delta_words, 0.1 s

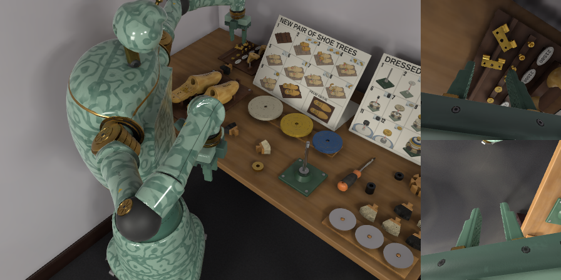R -50 864 746, 0 100 0, 34 0 94, 30. L 65 1071 1722, 1 100 0, 86 -1 -51, 49. Base. Camera 1982, -4 71 71, 100 6 0

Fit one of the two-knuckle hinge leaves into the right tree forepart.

R right 0 L right 3 down 22 near 1 cw 1 close 3
